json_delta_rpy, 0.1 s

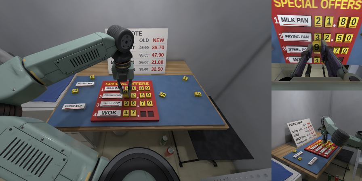R 583 84 97, 1 1 -100, 11 -99 0, 25. Base. Head 4 46. Camera 236 6 460, 69 5 -72, 8 -100 0

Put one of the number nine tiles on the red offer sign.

{"arm": {"position": {"x": -18.0, "y": -20.0, "z": -0.9}, "rotation": {"roll": -0.1, "pitch": -0.1, "yaw": -0.2}, "grip": 0.00}}
